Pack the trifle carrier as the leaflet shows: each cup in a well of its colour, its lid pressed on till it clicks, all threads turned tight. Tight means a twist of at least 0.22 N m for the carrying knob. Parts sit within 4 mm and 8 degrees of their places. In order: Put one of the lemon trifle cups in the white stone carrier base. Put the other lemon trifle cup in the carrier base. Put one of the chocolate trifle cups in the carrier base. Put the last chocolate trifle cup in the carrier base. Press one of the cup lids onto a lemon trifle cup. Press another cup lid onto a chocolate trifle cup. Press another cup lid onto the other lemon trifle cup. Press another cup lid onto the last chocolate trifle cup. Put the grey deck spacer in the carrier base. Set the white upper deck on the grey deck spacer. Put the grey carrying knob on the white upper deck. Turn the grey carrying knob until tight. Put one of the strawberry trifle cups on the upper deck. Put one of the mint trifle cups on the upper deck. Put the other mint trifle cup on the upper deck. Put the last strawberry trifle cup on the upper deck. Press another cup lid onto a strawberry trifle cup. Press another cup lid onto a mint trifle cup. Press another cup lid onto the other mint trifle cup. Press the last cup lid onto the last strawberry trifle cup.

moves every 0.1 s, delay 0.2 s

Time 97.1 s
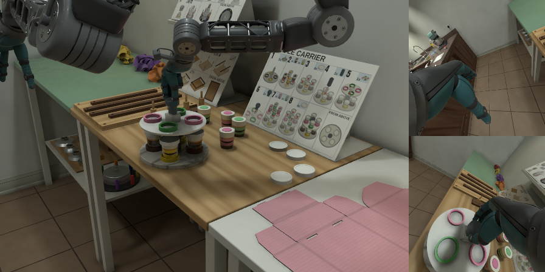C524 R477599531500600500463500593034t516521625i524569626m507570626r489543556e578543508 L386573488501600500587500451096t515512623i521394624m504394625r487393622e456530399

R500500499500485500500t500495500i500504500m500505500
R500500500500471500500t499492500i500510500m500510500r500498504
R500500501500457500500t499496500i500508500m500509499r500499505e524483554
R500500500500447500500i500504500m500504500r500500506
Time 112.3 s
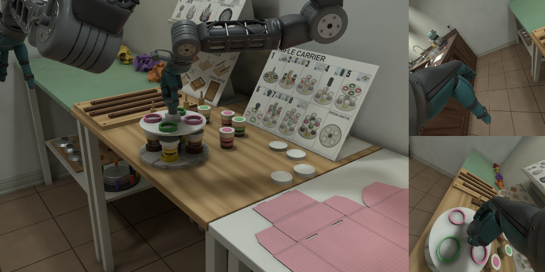C524 R476600531501600500451500587050t516514625i524579626m506580626r490541560e579540521 L386573487501600500587499451096t515512623i521394624m504394625r487393622e456530399

R500499499499443501500m500499500r500500503
R501499499499442500500r500500502
R501500500499443500500
R500499502499450500500
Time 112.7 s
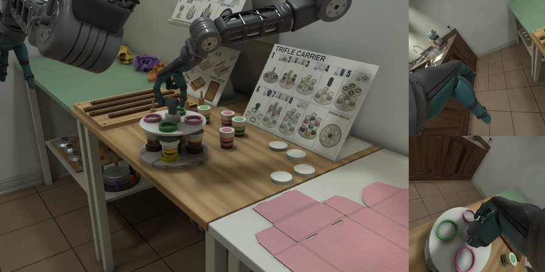C524 R477600530501600501403501525051t515514625i524580626m506580626r490540565e584526547 L386573487501600500587500451096t515512623i521394624m504394625r487393622e456530399

R500499503498458501500
R500499502498463500500
R500500502499465500500
R500499502500467500500
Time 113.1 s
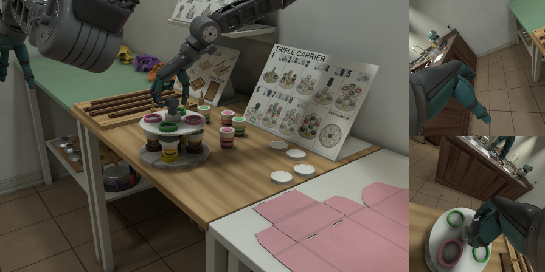C524 R477600530501600501407501464050t515514625i524580626m506580626r490540566e575511565 L386573487500600500587500451096t515512623i521394624m504394625r487393622e456530399

R500500501500467500500
R500500501500465500500
R499499500499459500500
R500499500499453499500
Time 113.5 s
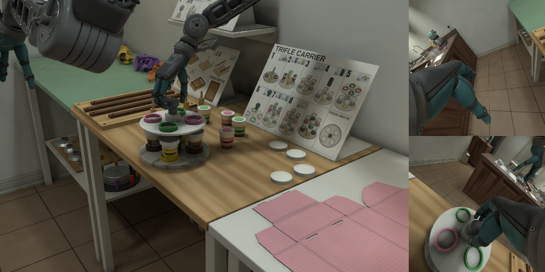C524 R477600531500600501439501421050t515514625i524580626m506580626r490540566e565506570 L386573487500600500587500451096t515512623i521394624m504394625r487393622e456530399

R499499500499448500500
R499499500500445500500
R499500500500443500500e450503487
R499500501500443499500
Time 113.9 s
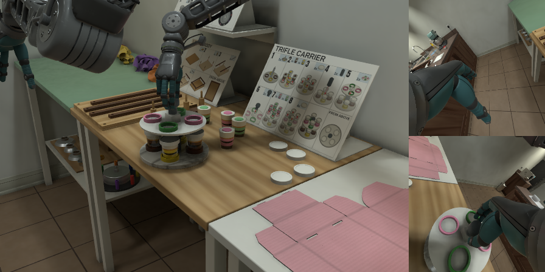C524 R477599531500600500498500400050t515514625i524580626m506580626r490540566e551509566 L386573487500600500587500451096t515512623i521394624m504394625r487393622e456530399

R499500501501443499500
R500500501501444499500
R500500501501450499500e465495485
R500500501501460499500
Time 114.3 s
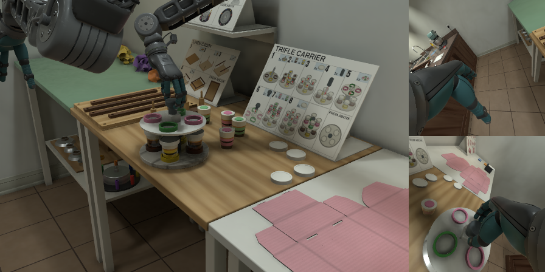C524 R477599530500600499570499428050t515514625i524580626m506580626r490540566e533509560 L386573487500600500587500451096t515512623i521394624m504394625r487393622e456530399

R500500501501477500500
R500500500501491500500
hold
hold
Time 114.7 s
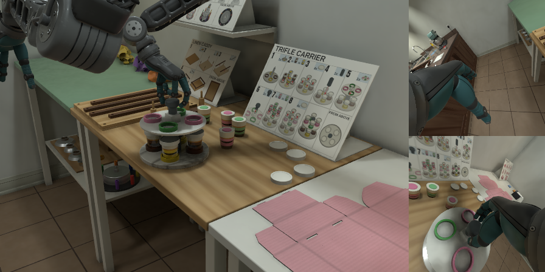C524 R477599531500600500591499459050t515514625i524580626m506580626r490540566e526508557 L386573487501600500587499451096t515512623i521394624m504394625r487393622e456530399

R500500500t500505500i500495500m500495500
R500500501
Rt500505500i500494500m500494500
R500500501t500504500i500494500m500494500
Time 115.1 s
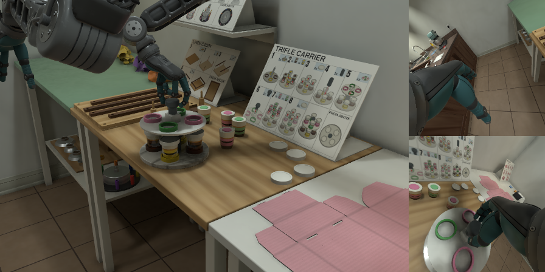C524 R477599531501600500591500459043t515518625i524576626m506576626r490540566e526508557 L386573487501600500587500451096t515512623i521394624m504394625r487393622e456530399

Rt500504500i500494500m500494500
Rt500499500i500494500m500494500
Rt500501500i500498500m500499500
R500500500501502500500t501509498i499496499m500496498
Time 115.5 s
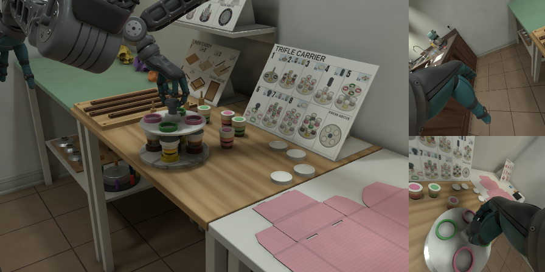C524 R477599531501600500591499459036t515518625i524569626m506570626r490540566e526508557 L386573487501600500587499451096t515512623i521394624m504394625r487393622e456530399

R499500500501514500500t501517496i499494498m500494497r500500497
R500500500500528501500t502521495i499491497m500491496
R501500500500543501500m500490497r500500497
R501500499500552501500i499490498r500500497e536501517
R501500499499556500500
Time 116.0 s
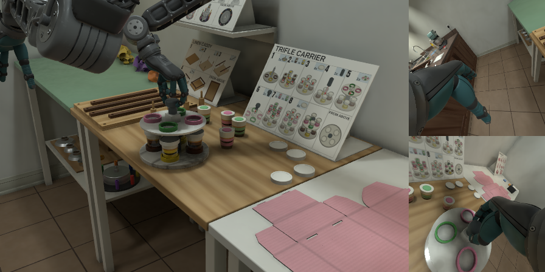C524 R477599531500600501572501430033t514521624i524569625m507570625r490540563e532509560 L386573487501600500587500451096t515512623i521394624m504394625r487393622e456530399

R500500500499557501500m499490497r500500497
R500500500500558501500
R500500500500557501500r500501497e547494514
R500500500499552501500
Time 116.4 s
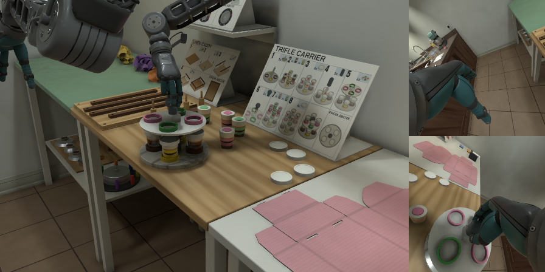C524 R477599531500600501511501401033t514521624i525569626m506570625r490540560e550509566 L386573487501600500587499451096t515512623i521394624m504394625r487393622e456529399

R500500500500547501500
R500500500500544501500t503519496r500501499
R500500500500541501500e527499500
R500500499500538501500e530511491
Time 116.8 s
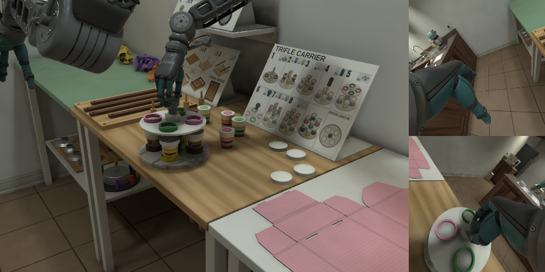C524 R477600531501600501443501418033t515521624i525569626m506570625r490541557e564506570 L386573487501600500587499451096t515512623i521394624m504394625r487393622e456530399

R500500499500537501500r500501499e534523480
R500500499500537501500
R500500499500538500500
R499500499500541500500e528535458
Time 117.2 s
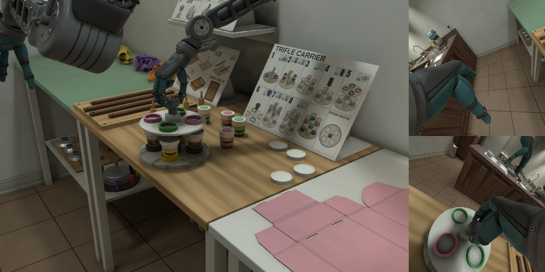C524 R477600531501600501407501465033t514521624i524569626m506570625r490543556e576513563 L386573487501600500587499451096t515512623i521394624m504394625r487393622e456530399

R499500499501548501500
R499500500501555501500
R500499501501558501500e507543425
R500499501501558500500
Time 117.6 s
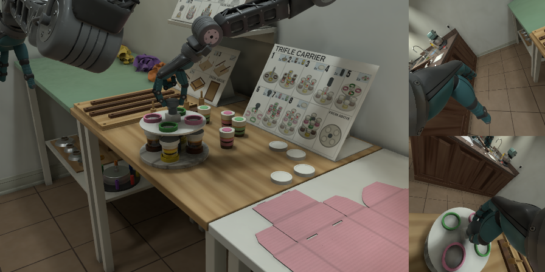C524 R476600531501600500404501528033t514521624i524569626m506570625r490543556e586529542 L386573487501600500587499451096t515512623i521394624m504394625r487393622e456529399

R500499501501558500500
R500500500501555500500e470523435
R500500500501547500500e467513462
R500499500501535499500e471506488
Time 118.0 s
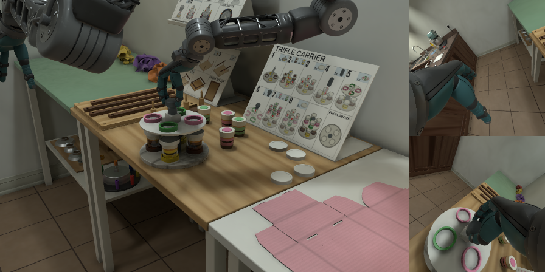C524 R476600531500600499445501584033t515521624i525569626m506570625r490543556e580541514 L386573487501600500587499451096t515512623i521394624m504394625r487393622e456530399

R500499499501519499500
hold
hold
hold
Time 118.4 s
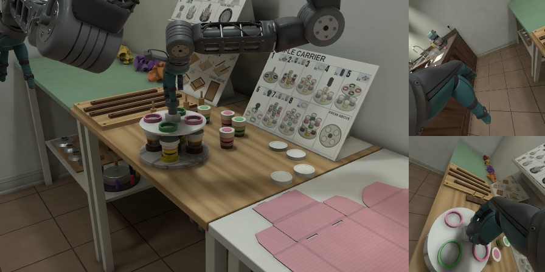C524 R477600531500600500483500599033t515521624i525569626m506570625r490543556e572543510 L386573487500600500587500451096t515512623i521394624m504394625r487393622e456530399

hold
Rt503517496m500492497
R500500499t501507499i499496499m500496499
Rt500499500i500501500m500501500
R500500499500498500500t500497500i500503500m500503500
R500500499500486500500t500495500i500504500m500504500
R500500499500471500500t500492500i500510500m500508500r500499504
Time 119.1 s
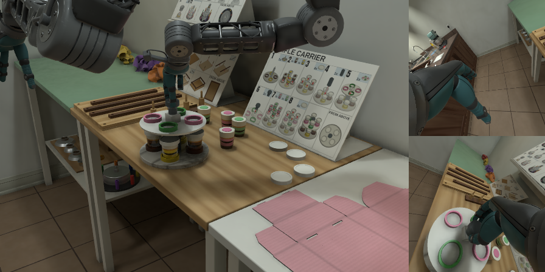C524 R476600531501600501480500598038t515519624i525572626m506573626r490543556e572543510 L386573487501600500587500451096t515512623i521394624m504394625r487393622e456530399

R500500500500457500500t500495500i499508500m500508500r500498506e528485547
R500500500499448500500t500498500i499504500m500504500r500498507
R500500501499444500500r500499505
R500500499499443500500r500500504
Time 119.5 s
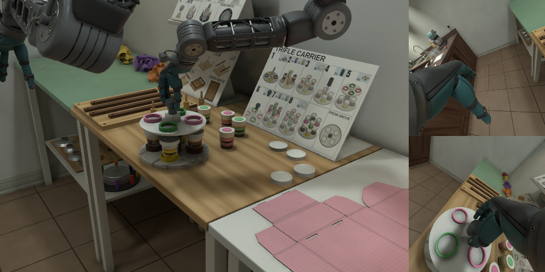C524 R476600531501600501427500568052t515514625i524580626m506581626r490540563e582538527 L386573487501600500587500451096t515512623i521394624m504394625r487393622e456530399

R500499499499442500500e498457570
R501499500499443500500
R501499503499451500500
R500499502499458501500
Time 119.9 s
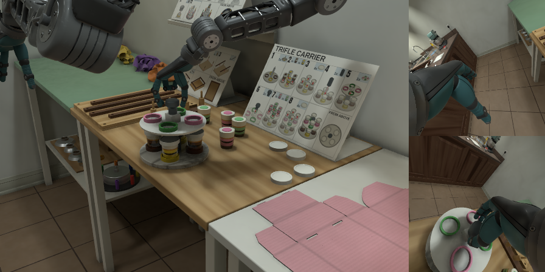C524 R477600530501600501400502496051t515514625i524579626m506580626r490541565e582522553 L386573488500600500587500451096t515512623i521394624m504394625r487393622e456529399

R500499501499462500500t500501500
R500500502499465500500
R500500502499467500500
R500500502499467500500
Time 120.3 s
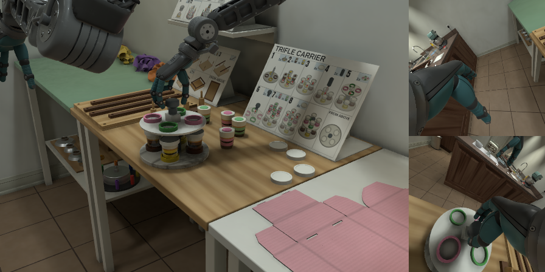C524 R477600530501600501415501447050t515514625i524579626m506580626r490541566e571509567 L386573487500600500587500451096t515512623i521394624m504394625r487393622e456529399

R500499502500464499500
R499499500500459500500
R499499499499454500500
R500500500499449500500
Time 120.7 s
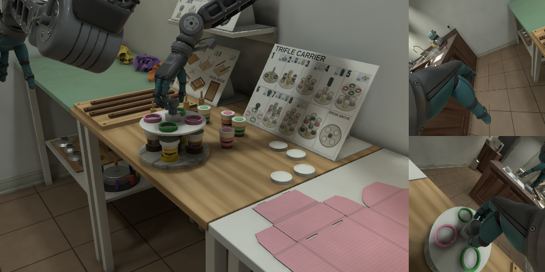C524 R477600531501600501447501415050t515514625i524579626m506580626r490541566e562507569 L386573487500600500587500451096t515512623i521394624m504394625r487393622e456529399

R499499501500445500500
R500500501500443499500e449502487
R499500500500442499500
R499500501501442499500
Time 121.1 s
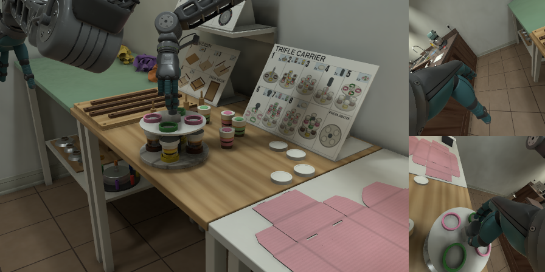C524 R477600531500600500519500402050t515514625i524579626m506580626r490541566e546510565 L386573487500600500587500451096t515512623i521394624m504394625r487393622e456529399

R500500501501444500500
R500500502501451500500
R499500502501460499500e474495489
R499500500502476499500
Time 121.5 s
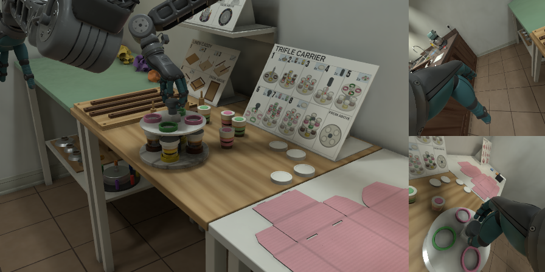C524 R477599531500600499581500442050t515514625i524579626m506580626r490541566e530509558 L386573487500600500587500451096t515512623i521394624m504394625r487393622e456529399

R499500500
hold
hold
R500500500t500505500i500495500m500494500
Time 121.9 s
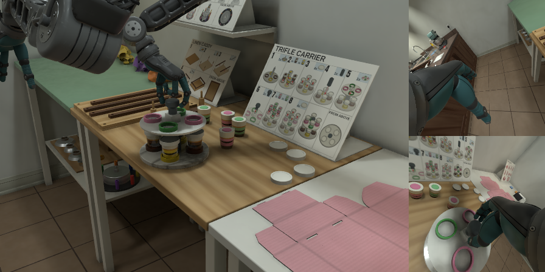C524 R477599531501600500592500460050t515514625i524579626m506580626r490541566e525508557 L386573487500600500587500451096t515512623i521394624m504394625r487393622e456530399

hold
Rt500505500i500494500m500494500
Rt500504500i500493500m500494500
Rt500504500i500493500m500494500
Rt500499500i500493500m500494500
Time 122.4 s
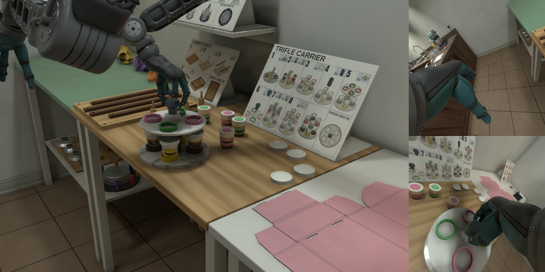C524 R477599531501600501592500460038t515519625i524572626m506572626r490541566e525508557 L386573487501600500587500451096t515512623i521394624m504394625r487393622e456530399

R500500501t500505499i500497499m500497499
R500500501500502500500t501513497i499494498m500495497r500500498
R499500501500514501500t501520495i499492497m500493496r500500497
R500500500500528501500t502520495i499490497m500491496r500500497
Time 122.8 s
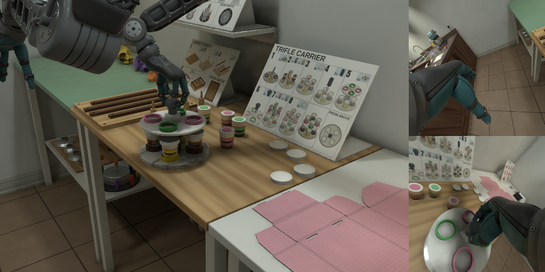C524 R477599531501600501591500458034t515521624i524569626m506570625r490541564e526508557 L386573487501600500587500451096t515512623i521394624m504394625r487393622e456530399

R501500500500543500500i499489498m500490497r500500497
R501500499500552500500t503519496r500500497e535502516
R501500499500556500500r500500497
R501500499500557501500i498490497r500501497
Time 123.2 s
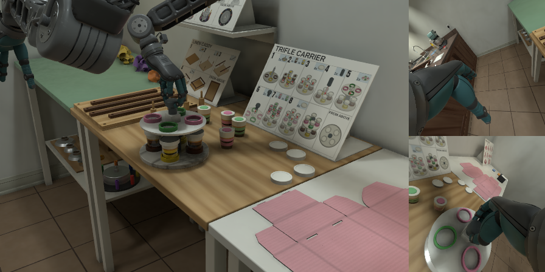C524 R477599531501600501558500418033t514521624i524569626m507570625r490541561e535509561 L386573487501600500587500451096t515512623i521394624m504394625r487393622e456530399

R500500499500558501500
R500500500500557501500t504520495r500501498e548494514
R500500500500553501500
R500500500500549501500r500501498
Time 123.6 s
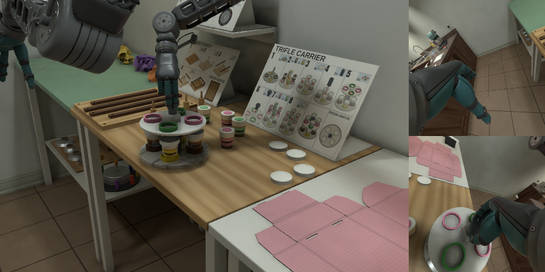C524 R477600531501600501482502402033t514521624i524568625m507570625r490542558e554509567 L386573487501600500587499451096t515512623i521394624m504394625r487393622e456530399

R501500500500545501500
R501500499500541501500e528499500
R501500499500538501500e531511490
R500500498500537501500e535524479
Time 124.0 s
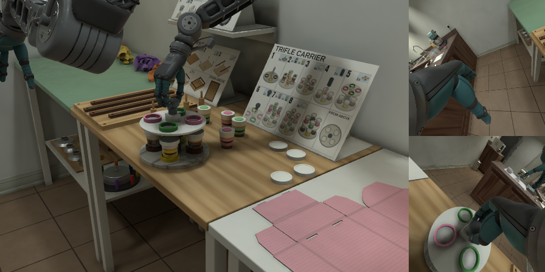C524 R476600531501600501427502432033t515521624i524569625m507570625r490543556e566507569 L386573487501600500587500451096t515512623i521394624m504394625r487393622e456530399

R500500498500538501500
R500500499500540501500
R499499499501543501500t505520496
R499499499501549501500
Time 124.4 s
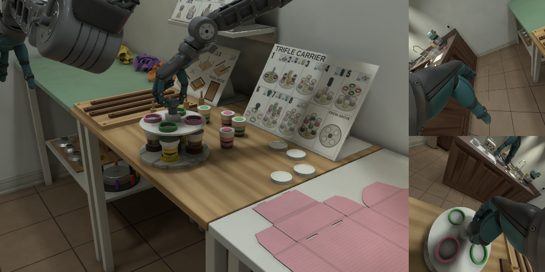C524 R476600531501600500401501486033t514521624i524569625m507570625r490543556e579517560 L386573487501600500587499451096t515512623i521394624m504394625r487393622e456530399

R499499499501554501500
R499499500501557501500
R499499500501558501500t507520496
R500499501501559500500e479530425
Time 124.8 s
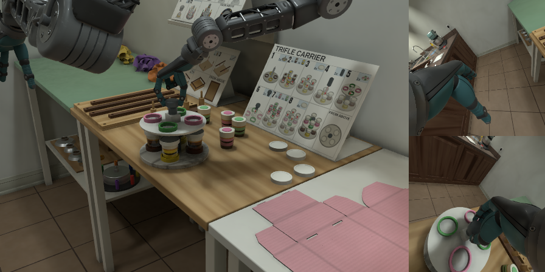C524 R476600531501600500417500556033t512521624i524568625m507570626r490543556e586533535 L386573487501600500587499451096t515512623i521394624m504394625r487393622e456530399

R500499501501555500500t511520495
R501500500501547500500e467513463
R500500499501534500500t516520495e472506488
R500500500501518499500
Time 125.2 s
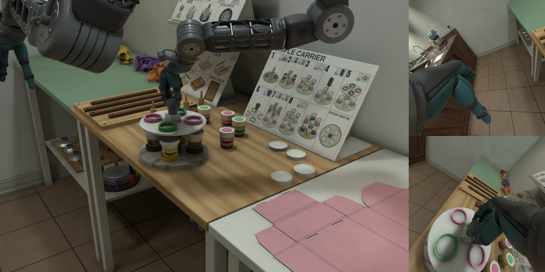C524 R476600531500600500473500596032t509522624i525568625m507571626r490543556e576542511 L386573487500600500587500451096t515512623i521394624m504394625r487393622e456530399

R501500500501507499500m498488496
hold
hold
Rt509511498i498495499m500494498
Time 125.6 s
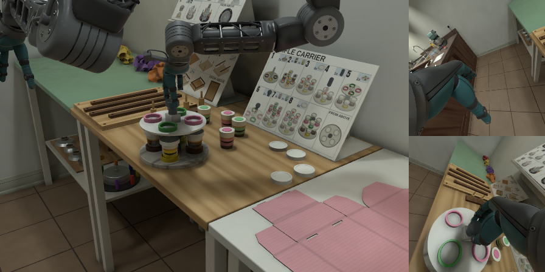C524 R476600531501600501481499598032t510522624i525568625m506570625r490543556e572543511 L386573487501600500587500451096t515512623i521394624m504394625r487393622e456529399

R499501499499502500500t501501500i500499500m501500500
Rt500498500i500502500m501502500
Rt501496500i500504500m500504500
Rt502492500i500511500m500509500r500499502
R500500500500499500500t504494501i499511500m500509500r500499505
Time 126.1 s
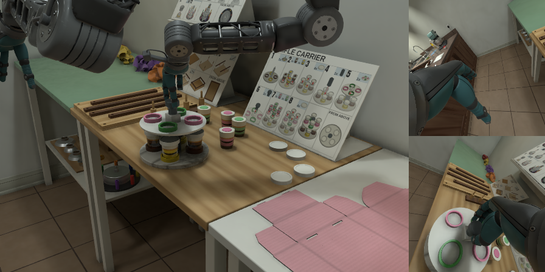C524 R476600531501600500483500599037t509519624i526570625m506573626r490543556e572543510 L386573487501600500587500451096t515512623i521394624m504394625r487393622e456529399

R500499500500492500500i499506500m500505500r500497506
R500500500500483500500t503500500i499501500m500500499r500498506
R501500500500472500500t502501500m500498500r500499505
R501500500500466500500e523488538
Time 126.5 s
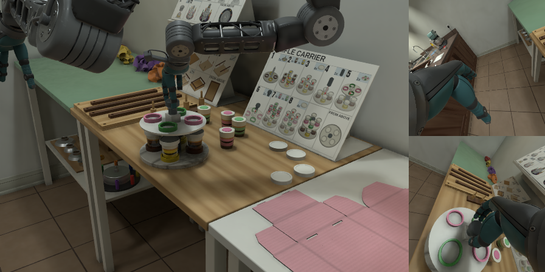C524 R476600531501600500468500595051t513514624i524580625m506580625r490540563e574542513 L386573487501600500587499451096t515512623i521394624m504394625r487393622e456529399

R501500500500468500500t501500500i499500500
R499500500500476500500
R499499499499486501500r500500501
hold
